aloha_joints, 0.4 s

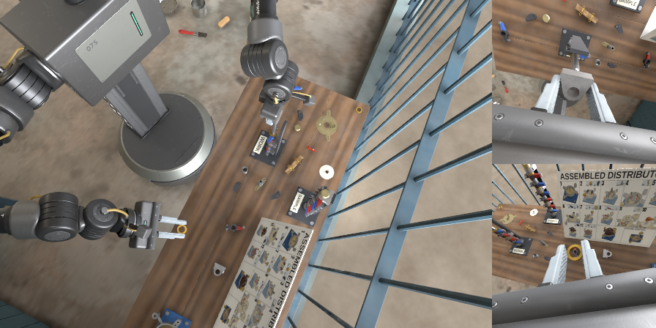R joints 125 57 -122 115 -34 -3 -66, 610 -271 1133, 62 45 -65, 59 -81 0, 23. L joints 122 11 -122 82 -70 35 -8, 587 150 1095, -1 0 -100, 26 -97 0, 41. Torso joints 746. Base. Camera 780 -204 2016, -17 19 -97, 77 64 0
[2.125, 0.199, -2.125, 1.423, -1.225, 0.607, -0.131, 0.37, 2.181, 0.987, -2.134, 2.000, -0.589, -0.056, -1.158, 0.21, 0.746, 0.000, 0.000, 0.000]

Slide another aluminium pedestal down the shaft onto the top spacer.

[2.084, 0.190, -2.150, 1.373, -1.204, 0.585, -0.163, 0.34, 2.180, 0.987, -2.134, 1.999, -0.588, -0.055, -1.158, 0.01, 0.746, 0.000, 0.000, 0.000]
